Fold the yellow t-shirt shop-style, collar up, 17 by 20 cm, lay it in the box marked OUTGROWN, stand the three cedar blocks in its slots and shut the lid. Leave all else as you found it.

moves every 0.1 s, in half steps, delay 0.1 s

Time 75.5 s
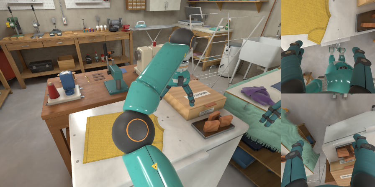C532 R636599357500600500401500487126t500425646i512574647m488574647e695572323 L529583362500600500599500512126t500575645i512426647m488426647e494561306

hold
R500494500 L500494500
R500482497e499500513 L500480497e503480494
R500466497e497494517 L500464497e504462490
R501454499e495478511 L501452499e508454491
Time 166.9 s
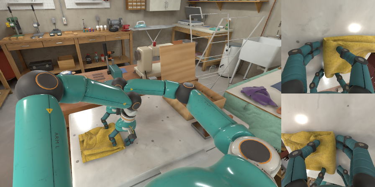C532 R461638390478597490588524540042t500470645i512529646m488528646e548587387 L476637363475597498410476463042t500530645i512472646m488471647e440545323

Li500498501
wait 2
Li500497501
Ri500501501m500501501
Li500497502
Rt500501500
Rt500504500i500496500m500496500 L497504500t500496500i500502501m500504500
R497506500t500505500i500495500m500495500 L496506499i500504500m500505500
R496506499t500505500i500495500m500495500 L494506497t500496500i500505500m500505500
R494506497t500505500i500495500m500495500 L490506496t500496500i500505500m500505500
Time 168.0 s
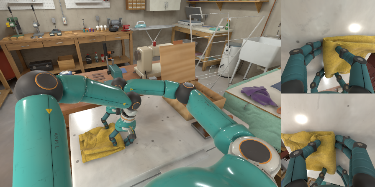C532 R461638390478597490588524540036t500472645i512525647m488525647e548587387 L476638363475597498410476463035t500527645i512475646m488474647e440545323

R493506496t500505500i500495500m500495500 L490504496t500496500i500504500m500505500
R491506497t500505500i500495500m500495500 L491504497t500496500i500504500m500505500
R491506497t500505500i500495500m500495500 L491504497t500496500i500504501m500505500
R493506496t500505500i500495500m500494500 L491504497t500496500m500505500
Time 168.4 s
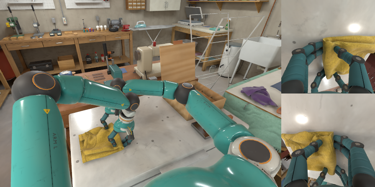C532 R460638389477597490588525540027t500477645i512520647m488520647e547587386 L474638363475597498410476463026t500523645i512480646m488480647e439545323

R494506497t500505500i500494500m500494500 L491504497t500496500i500504501m500505500
R493508499t500505500i500494500m500494500 L490504496t500496500i500504500m500506500
R491508497t500504500i500494499m500494499 L490504496t500495500i500505500m500506500
R493508496t500499500i500494499m500493499 L491504497t500495500i500505500m500506500
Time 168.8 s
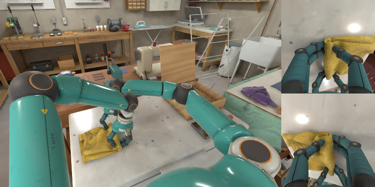C532 R458638388477597490588525540017t500482645i512515647m488515647e546587386 L473638362475597498410476463017t500519645i512485646m488485647e438545322

R494510497t500499500i500493499 L493504499t500495500i500504500m500506499
Rm500494499 L496504499t500495500i500505500m500506499
Rt500499500i500494499m500494499 Lt500494500i500505500m500506500
Ri500494499 Lt500499500i500506500m500506500
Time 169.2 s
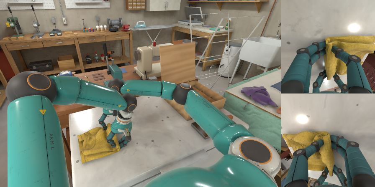C532 R457638388477597490588525540014t500480645i512511647m488511647e545587386 L472638362475597498410476463010t500516646i512488647m488489647e437544322

Ri500494500m500494500 Li500507499m500507499
Rt500500501i500494500m500494500 Li500507499m500509498
Rt500501500i500493499m500493499 Li500508499m500509499
Rt500501500i500492499m500492499
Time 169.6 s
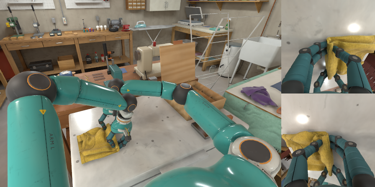C532 R457638388477597490588525540014t500477646i512508648m488508648e545587386 L472638362475597498410476463009t500518647i512491648m488493648e437544322

Rt500507498i500494497m500494497 Li500508498m500506498
Rt500516495i500488494m500488494 Lt500490497i500507497m500508496
Rt500525490i500483490m500483490 Lt500481493i500512494m500514493
Rt500525490i500483491m500483491 Lt500473487i500518490m500520489
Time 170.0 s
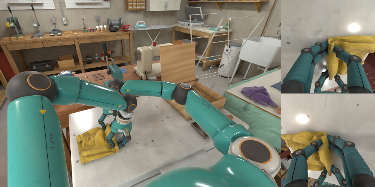C532 R457638388477597490588525540008t500478645i512503646m488503646e545587386 L472638362475597498410476463007t500519647i512494648m488496648e437544322

Rm500485492 Lt500473487i500519490m500521489
hold
Lm500520489
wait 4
R503508503 L500502500
R503504503 L501500501
R504498504 L503494503
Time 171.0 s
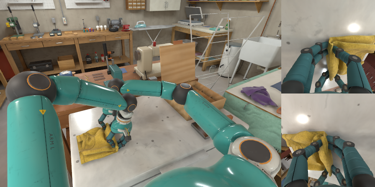C532 R457638388477597490588525540006t500479645i512502645m488502645e545587386 L472638362475597498410476463004t500517646i512495647m488496648e437544322

R506494506 L504488504500500500500
R509486508500502500500 L507482507501500501500
R510478510 L510478507
R512474511500500503500 L511474508501500504500
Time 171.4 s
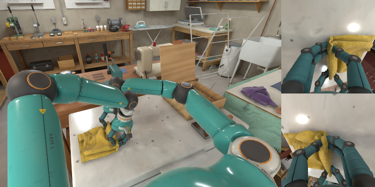C532 R459635389477597490588525539005t500480645i512502645m488502645e545586386 L473635363474597498410475463003t500516646i512495647m488497648e438543321

R512470514 L513470512
R512468520501500501500 L513468518503500503500
R510466524503500503500 L512468522
R510468527503500503500 L509470525503500503500
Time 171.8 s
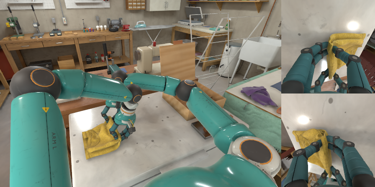C532 R461629393476597491588526540005t500480645i512502645m488502645e548583386 L476628366472596500411474463003t500516646i512495647m488497648e441541321

R512470531503500503500 L510470530504502504500
R511472532503500503500 L512472531
R512474531504500504500 L512474531504502501500
R515476531 L512478531506500503500
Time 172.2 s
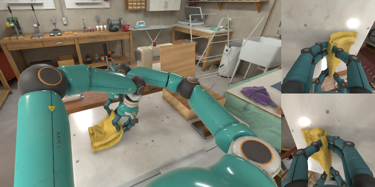C532 R463623399473596493587527541005t500480645i512502645m488502645e550580387 L478622372470595502411473463003t500516646i512495647m488497648e445540322

R516480532504500501500 L515478531
R518482531504500501500 L519482529503502503500
R522484529 L519484529504502501500
R523486528501500501500 L522486529504500501500
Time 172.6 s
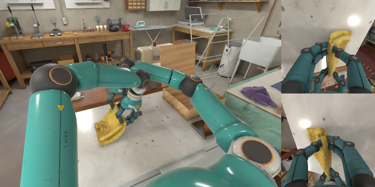C532 R467618406472596496587527541005t500480645i512502645m488502645e553578387 L481618379469595505411473463003t500516646i512495647m488497648e450541324

R525488526501500501500 L523486528
R526488528501500501500 L527488526503500503500
R527490526501500501500 L526490525504500501500
R526492522503500500500 L524494521504500501500
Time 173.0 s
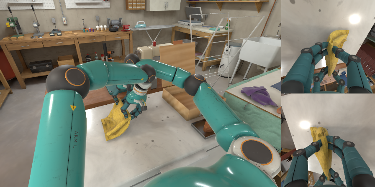C532 R472615412471596496587528542005t500480645i512502645m488502645e556577388 L487615385468594507412473462003t500516646i512495647m488497648e456543326

R523496519 L522496518
R517496514e514494503 L519496515
R514498514501500501500e516494498 L513498512503500500500
R509498508 L509500508
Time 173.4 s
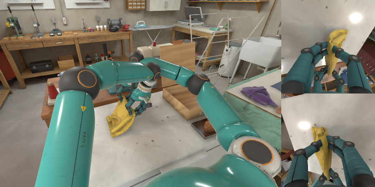C532 R477614416471596498587527542005t500480645i512502645m488502645e560577388 L491614389467594509412473461003t500516646i512495647m488497648e462545328

R504500504 L506500506
R503498503
R501500501 L500500500
hold
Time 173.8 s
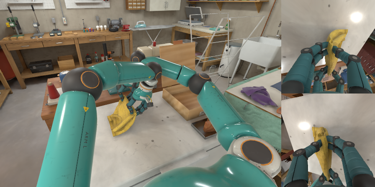C532 R478614417471596498586527542005t500480645i512502645m488502645e561576388 L492614390467594509412473461003t500516646i512495647m488497648e463545329

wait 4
B500499500
B500497500
B500494500
B500490500
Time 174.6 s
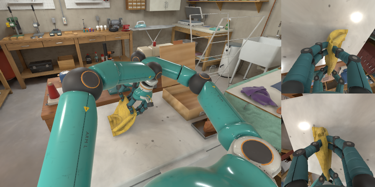C532 R479614417471596498586527542005t500480645i512502645m488502645e562576388 L493614390468594510412473461003t500516646i512495647m488497648e463545329

B500486500
B500482500
B500479500
B500477500
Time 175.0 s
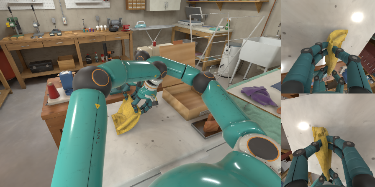C532 R485614420471596498586527542005t500480645i512502645m488502645e567576391 L499614392468594510412473461003t500516646i512495647m488497648e469545331

B499474500
B499471500
B500469501
B500467501
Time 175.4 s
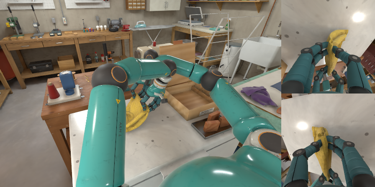C532 R495614424471596498586527542005t500480645i512502645m488502645e577576395 L509614397467594510412473461003t500516646i512495647m488497648e479545336

B500465500
B499463500
B499462500
B500462500
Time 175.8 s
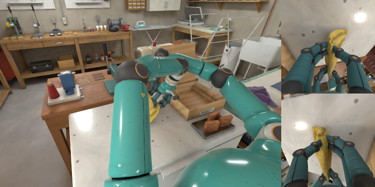C532 R509614431471596498586527542005t500480645i512502645m488502645e591576401 L523614403467594509412473461003t500516646i512495647m488497648e493545342

B500462500
B500461501
B500461501
B499462500
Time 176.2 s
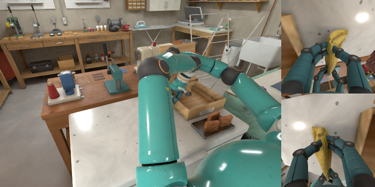C532 R524614438471596498586527543005t500480645i512502645m488502645e606576408 L539614410467594509412473461003t500516646i512495647m488497648e508545348

B499463500
B500464500
B500466500
B500468500
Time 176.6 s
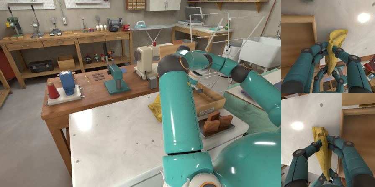C532 R539614444471596498586527543005t500480645i512502645m488502645e621576415 L553614417467594509412473461003t500516646i512495647m488497648e523545355

B499470500
B499472500
B500475500
B500478501
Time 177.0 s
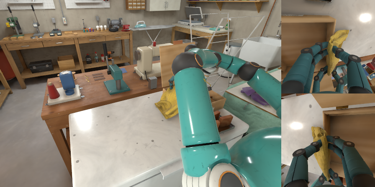C532 R551614449471596498586527543005t500480645i512502645m488502645e633576420 L565614422467594509412473461003t500516646i512495647m488497648e535545360

B500481501
B500484500
B500487500
B500491500
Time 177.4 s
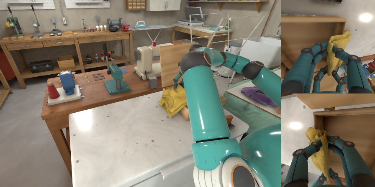C532 R558614452471596498586527543005t500480645i512502645m488502645e641576424 L572614425467594509412473461003t500516646i512495647m488497648e543545364

B500495500
hold
hold
hold
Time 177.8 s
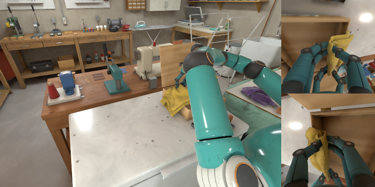C532 R560614453471596498586527543005t500480645i512502645m488502645e643576425 L574614426467594509412473461003t500516646i512495647m488497648e545545365

hold
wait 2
L501500501
R501502501
R506502503 L506504503
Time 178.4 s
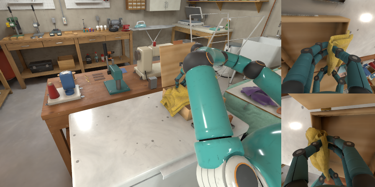C532 R560614453471596498586527543005t500480645i512502645m488502645e643576425 L574614426467594509412473461003t500516646i512495647m488497648e545545365

R509504505499500499500 L507504504
R511506505 L511506505
R513508507497500500500 L513506507501500501500
R517508508496502499500 L517508508
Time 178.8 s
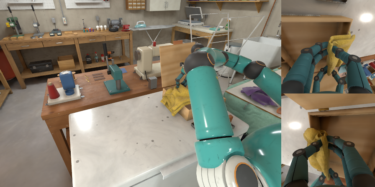C532 R561615454471596497586527543005t500480645i512502645m488502645e644577425 L575614427467594509412473461003t500516646i512495647m488497648e547546365

R519510510 L519510510
R519512510497500497500 L519512510503502500500
R520514511496500499500 L520514511
R520514511 L520514511
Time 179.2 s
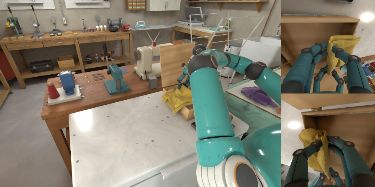C532 R565617456472596495587527541005t500480645i512502645m488502645e646578425 L579617428467594510412473461003t500516646i512495647m488497648e550549367

R520514511499500499500 L521514510
R521514510 L520514508
R520516508 L520516508
R519516510 L519516510501502499500
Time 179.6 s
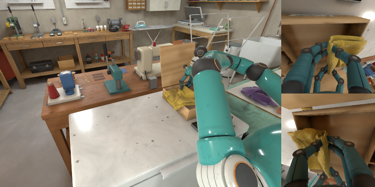C532 R569620458473596494587527541005t500480645i512502645m488502645e649580426 L583620431467594511412473461003t500516646i512495647m488497648e555552369

R519518510500500497500 L517516508
R519518507 L519518507
R519518507 L519518507
R520518508501502499500 L517518508501500499500
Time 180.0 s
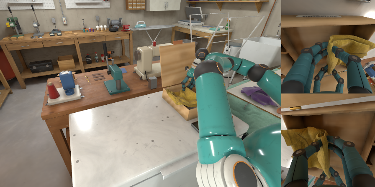C532 R573624460474596494587526541005t500480645i512502645m488502645e652581426 L587623432468594512411474462003t500516646i512495647m488497648e559556370

R519518510 L517518508
R516518507 L517518508500500497500
R516518507 L519520507
R517518508501500499500 L519518507501500499500
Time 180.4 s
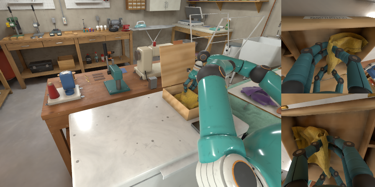C532 R577628461475597494588525540005t500480645i512502645m488502645e655583426 L591627434469594512411475462003t500516646i512495647m488497648e562560371

R517518508 L517518508
R516518507500500497500 L516516507501500499500
R516516507500500497500 L516518507
R516514507 L513514507501500499500
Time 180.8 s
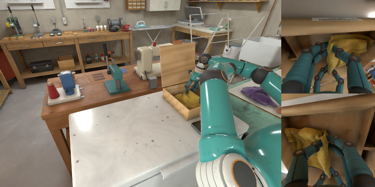C532 R581632463476597495588524540005t500480645i512502645m488502645e658585427 L595631436470594512411476462003t500516646i512495647m488497648e566564372

R514512505501500499500 L511512505
R510510504 L510508504501500499500
R507508504 L509506503500502497500
R506506503 L506504503
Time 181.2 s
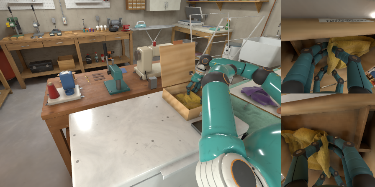C532 R584634464477597496588523541005t500480645i512502646m488502646e660586427 L598634437470595513411477461003t500516646i512495647m488497648e568567372

L504504501
hold
R501502501
hold
